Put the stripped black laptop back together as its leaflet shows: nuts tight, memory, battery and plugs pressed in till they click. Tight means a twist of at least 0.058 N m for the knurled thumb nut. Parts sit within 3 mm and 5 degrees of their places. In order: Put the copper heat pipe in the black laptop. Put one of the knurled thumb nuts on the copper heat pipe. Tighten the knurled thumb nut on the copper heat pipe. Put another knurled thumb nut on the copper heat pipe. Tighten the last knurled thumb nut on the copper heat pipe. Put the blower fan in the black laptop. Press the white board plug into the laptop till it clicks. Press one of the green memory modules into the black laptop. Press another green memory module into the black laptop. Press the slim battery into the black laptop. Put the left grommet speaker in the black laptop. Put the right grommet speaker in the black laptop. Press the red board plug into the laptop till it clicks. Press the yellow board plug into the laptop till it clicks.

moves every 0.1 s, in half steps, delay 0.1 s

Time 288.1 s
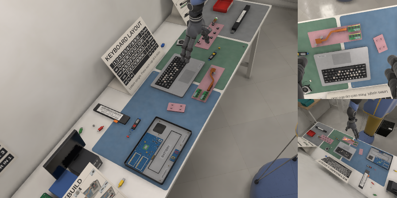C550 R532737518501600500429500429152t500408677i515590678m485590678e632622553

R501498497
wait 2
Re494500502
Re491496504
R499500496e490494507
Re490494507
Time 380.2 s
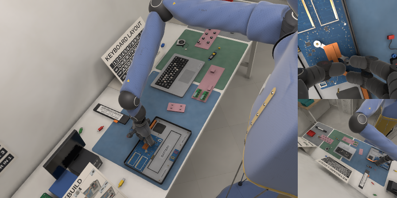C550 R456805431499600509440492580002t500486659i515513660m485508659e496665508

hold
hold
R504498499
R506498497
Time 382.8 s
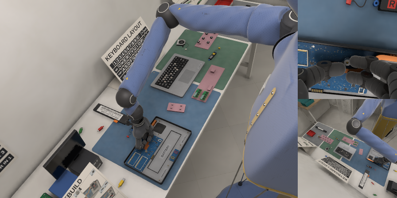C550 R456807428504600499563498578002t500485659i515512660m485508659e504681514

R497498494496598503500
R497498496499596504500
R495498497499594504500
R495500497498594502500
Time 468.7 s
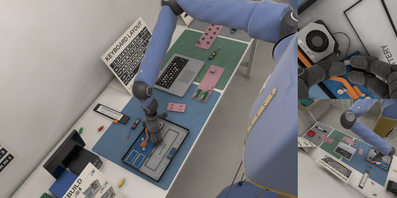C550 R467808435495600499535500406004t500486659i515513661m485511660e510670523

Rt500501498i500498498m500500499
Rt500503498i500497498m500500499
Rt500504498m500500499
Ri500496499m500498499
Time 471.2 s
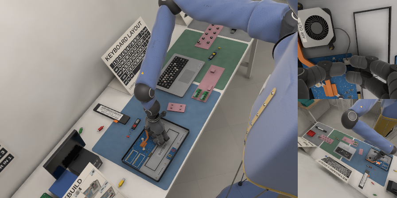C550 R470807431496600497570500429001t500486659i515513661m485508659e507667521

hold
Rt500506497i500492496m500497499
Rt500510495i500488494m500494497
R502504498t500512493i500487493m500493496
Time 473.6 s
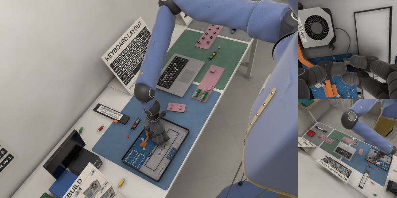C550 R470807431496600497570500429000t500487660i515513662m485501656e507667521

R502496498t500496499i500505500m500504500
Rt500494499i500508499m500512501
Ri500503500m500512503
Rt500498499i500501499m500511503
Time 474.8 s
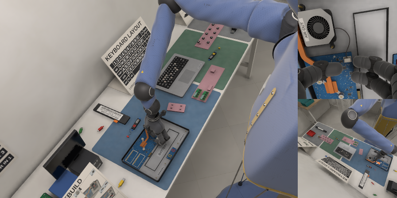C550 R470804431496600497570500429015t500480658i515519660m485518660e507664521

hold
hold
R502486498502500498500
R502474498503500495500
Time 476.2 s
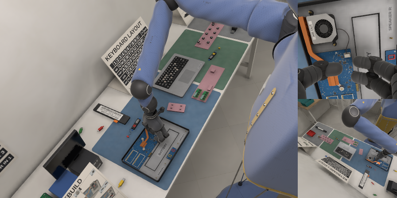C550 R470798430500600500570500429015t500480658i515519660m485518660e504660519

hold
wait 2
Rt500498503i500502503m500503503
Rt500483514i500517513m500518514
Rt500459521i500544520m500544520
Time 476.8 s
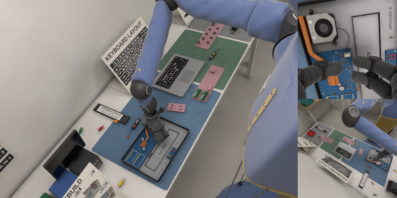C550 R470798430500600500570500429018t500479660i515520662m485520662e504660519

Rt500441516i500559515m500559515
Rt500447505i500553505m500553505
Rt500469498i500531498
Rt500485496i500514497m500514497
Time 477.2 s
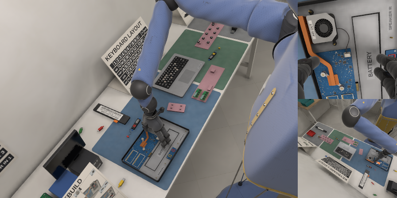C550 R470798430500600500570500429143t500417679i515582680m485582680e504660519

hold
Rt500496499m500502499
Rt500502499i500498499m500498499
Rt500515505i500482505m500481505
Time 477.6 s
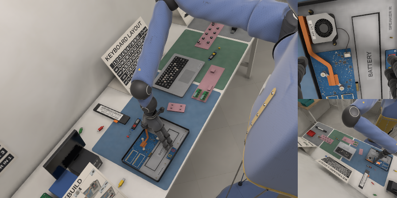C550 R470798430500600500570500429152t500408677i515590678m485590678e504660519

Rt500527509i500478506m500478506
Rt500527508i500478505m500478505
Rt500528505i500478503m500478503
Rt500528503i500478502m500478502
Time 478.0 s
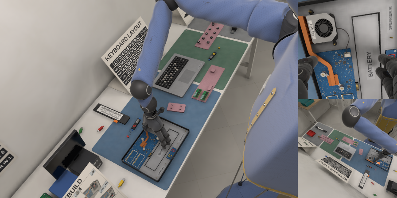C550 R470798430500600500570500429109t500435685i515567684m485567684e504660519

Rt500525501i500478501m500478501
Rt500520499i500478499m500478499
Rt500513498i500478498m500478498
Rt500512497i500479497m500479497
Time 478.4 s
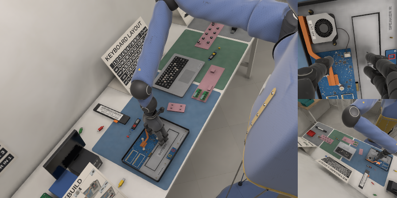C550 R470798430500600500570500429053t500464686i515540685m485540685e504660519

Rt500512496i500479496m500479496
Rt500511495i500483495m500483495
Rt500510495i500488496m500489496
R502488498t500505494i500498497m500498497
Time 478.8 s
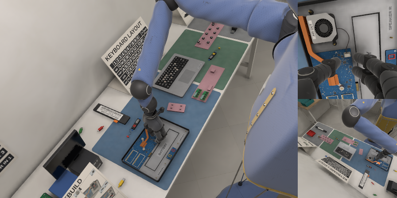C550 R470798430500600500570500429015t500478681i515516680m485516680e504660519

R504472499t500501496i500503499m500503499
R511464514500516500500e518476521
R524466540500542500500e541482541
R539476564500564500500e565496563
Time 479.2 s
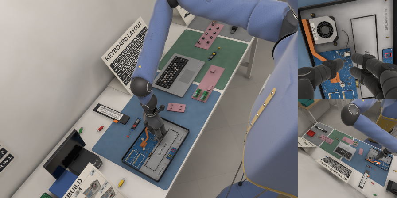C550 R471792433500600500563500423013t500481677i515517678m485517678e508655524

R550488580500580500500e581506572
R555496585500588498500e592512576
R559500584500592498500e598514573
R561498582500592500500e603508570
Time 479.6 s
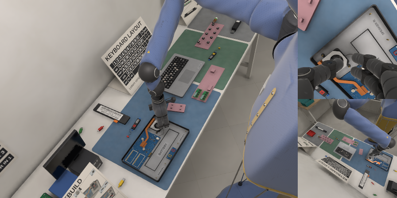C550 R482790451500600500506500400014t500481676i515518678m485517678e528657540

R564498579500590500500e606504565
R564498579500592500500e611508560
R566498577500592498500e615508555
R570496576500592498500e617506549
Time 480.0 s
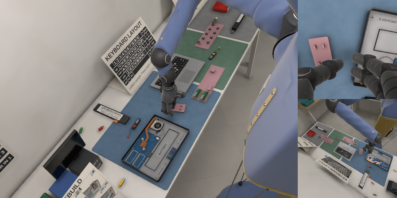C550 R496790470500600500439500421014t500481676i515518678m485518678e552658553

R571498574500590500500e620504542
R575498573500592500500e628502538
R577496571500592500500e628500530
R576500567500590498500e627502526
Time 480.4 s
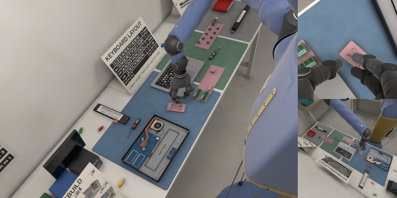C550 R512790487499600500402499479014t500481676i515518678m485518678e579658562

R578500564500588498500e628504518
R570506558500578500500e614502508
R558518546500564500500
R538528527502542500500
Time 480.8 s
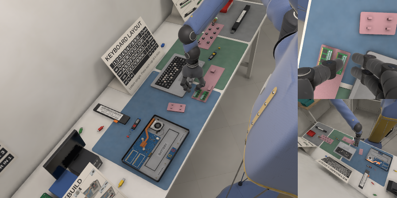C550 R528792501500600499409500541014t500481676i515518678m485518678e603659565

R516532511502518500500
R502524500
R500508498500500500500
hold
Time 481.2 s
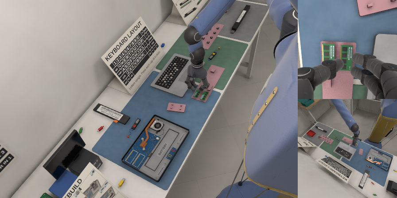C550 R532798503500600500415500553014t500481676i515518678m485518678e605661565

hold
hold
R504514497
R506528499500498500500
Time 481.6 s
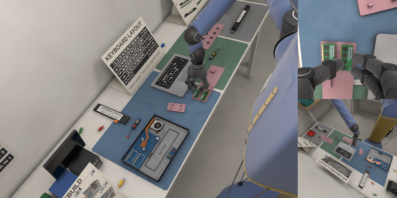C550 R532798503500600500415500553014t500481676i515518678m485518678e605661565

R504526499
R502518498
R501508496
hold
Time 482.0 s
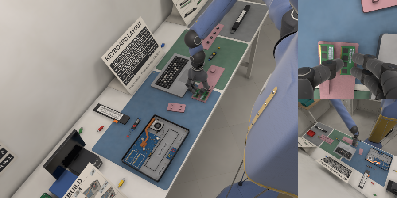C550 R532804504500600500415500553014t500481676i515518678m485517678e604664564

hold
Rt500504500i500496500m500496500
Rt500505500i500495500m500495500
Ri500495500
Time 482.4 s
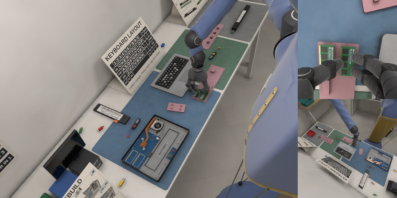C550 R532804504500600500415500553012t500482677i515517678m485517678e604664564

Rt500505500i500498500m500494500
Rt500501500m500499500
Rt500503498i500497498m500497498
Rt500506497i500494497m500495497
Rt500508496i500493497m500493497
R502498498t500508497
R502490498
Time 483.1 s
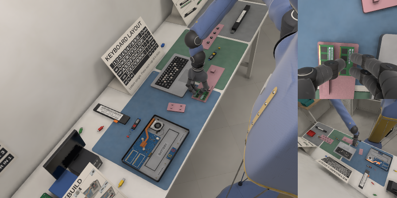C550 R532804503500600500415500553007t500485676i515515678m485515678e604664564

R502480498
R500472498
R499468496e508486500
R501478496e504486501
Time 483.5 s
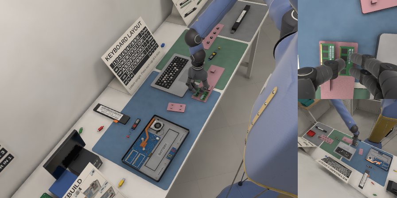C550 R532801504500600500415500553007t500485677i515515678m485515678e606663565

Re504498499
R502498498
hold
R502494498
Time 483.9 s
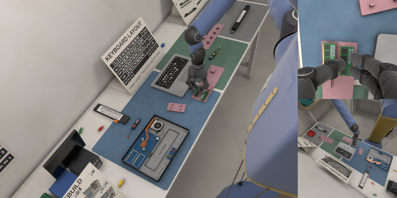C550 R532798503500600500415500553007t500484677i515515678m485514678e606661565

R502480498
R495466493502496500500
R475462476502478500500
R451466457500458500500e435488498
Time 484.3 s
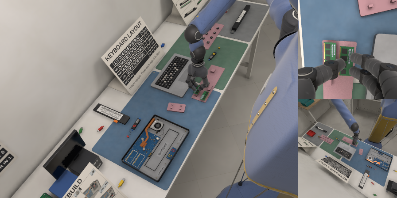C550 R531794503500600500413500549007t500484677i515514678m485514678e604660565

R425478441500438498500e391490493
R411492428502424498500e362500484
R405498419502420500500e357504475
R408496416500420500500e366500469
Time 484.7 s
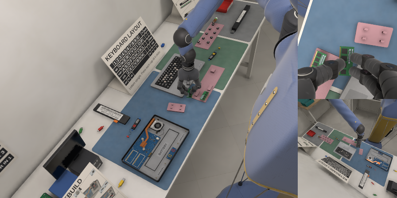C550 R514790489500600500400500501007t500484677i515514678m485514678e574659561

R411496418500420500500e373498464
R412496413500418502500e375504453
R412496413500418500500e377504446
R412496413500418500500e383498441
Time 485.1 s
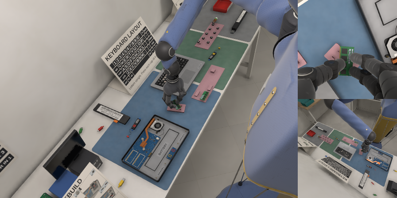C550 R496790473500600500414500449007t500484677i515514678m485514678e551658553

R413496411500418502500e390494438
R413496409500418502500e393494431
R417498410500418500500e398496426
R417498408500418500500e404492423
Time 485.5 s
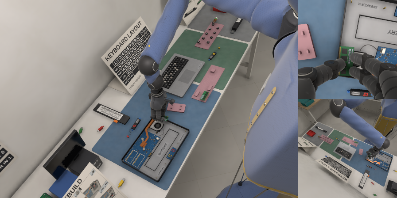C550 R474790451501600500468500405007t500484677i515514678m485514678e518657533

R417496408500418502500e406488414
R419494406500418502500
R424498405500418502500
R422496405500418502500
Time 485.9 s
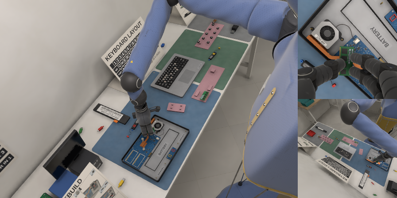C550 R458790433501600500524500403007t500484677i515514678m485514678e502655517

R427500406500420502500e428486402
R432506411500428502500e436488402
R451528434500448502500
R474548462498470502500
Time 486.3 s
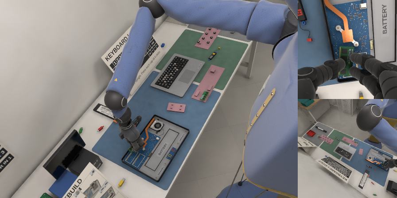C550 R442791413501600501575500433007t500484677i515514678m485514678e486652495

R491548483498486502500
R498532498
R502516500
hold
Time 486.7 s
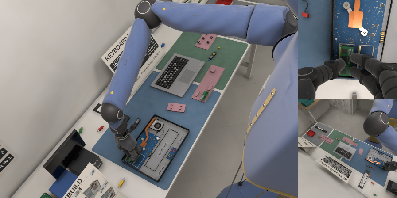C550 R438801408501600501584500445007t500484677i515514678m485514678e483658488

hold
R504496497
R502496500498502502500
R502500500e503504506
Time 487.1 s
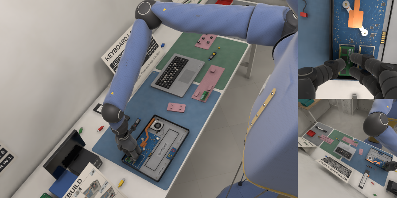C550 R438801408500600501583500445007t500484677i515514678m485514678e483658488

R502506500e500506500
R500508500e500508498
R502506498e500510498
R502502498e500506498
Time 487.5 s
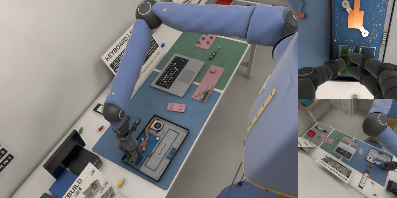C550 R438803408499600500583500444007t500484677i515514678m485514678e483659489

Re500504500
hold
hold
Rm500494498
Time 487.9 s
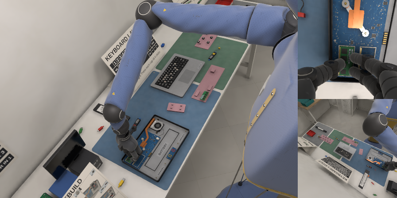C550 R438803408499600500583500444007t500484677i515514678m485514678e483659489

Rt500506497i500496498m500496498
Rt500501499i500500499m500500499
Rt500498500i500502500m500502500
Rt500497500i500503500m500503500
Ri500503501
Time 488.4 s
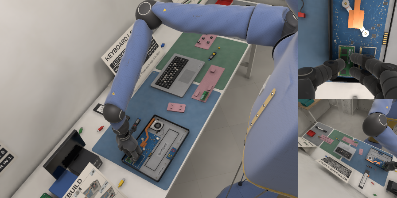C550 R438803409499600500583500444009t500484676i515515677m485515678e483659489

Rt500497501
R500492498t500497501
R500486498
R502488498t500499500
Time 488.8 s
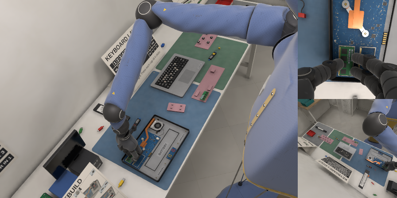C550 R438802409499600500583500444014t500481677i515517678m485517678e483658489

Rt500501500
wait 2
Rt500506500i500495500m500496500
hold
Rt500506500i500494500m500496500
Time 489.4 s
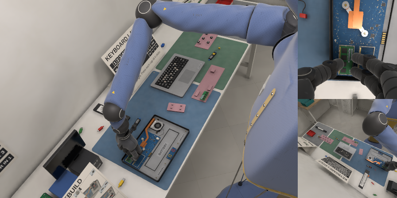C550 R438802409499600500583500444009t500484677i515516678m485516678e483658489

Rt500506500i500494500m500495500
Rt500505500i500494500
Rm500495500
R500500498i500499499m500498500
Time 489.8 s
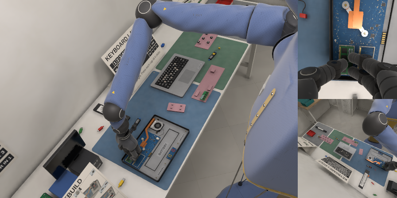C550 R438802409499600500583500444000t500491677i515509679m485511678e483658489

R498504498t500505498i500496498m500497499
R498506498502500498500t500508496i500494497m500495497
R499508496t500513494i500489496m500491496
R499508496500500500500t500510495i500491497
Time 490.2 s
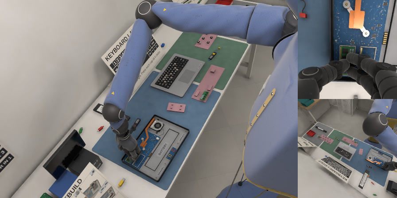C550 R438803409500600500583500444000t500494676i515507677m485508677e483659489

R502510498t500508496i500493497m500495498
R502514498t500511494i500490496m500492497
R502516498
R504516497t500511495
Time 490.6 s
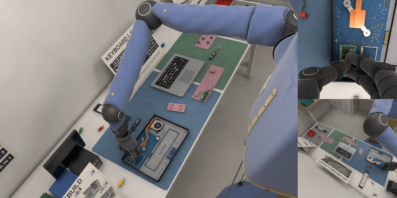C550 R437803409500600500583500444000t500495675i515505677m485506676e483659488

R504516497
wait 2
R504510497t500509496i500492497m500495497
R504504497t500500499i500500499m500501499
R504498497t500489501i500509501m500509501
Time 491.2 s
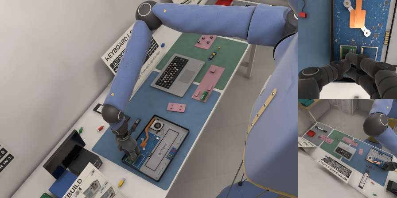C550 R437803409500600500583500444000t500495675i515505677m485506676e483659488

R504492497t500486502i500512502m500511502
R502486498i500511502
R502480498
R502480498
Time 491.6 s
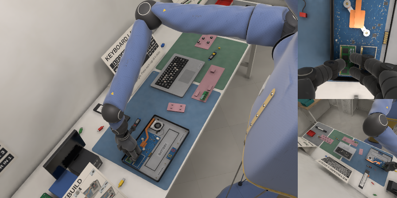C550 R437802409500600500583500444011t500482676i515516678m485516678e483658489

R502484498
R502490498
hold
hold
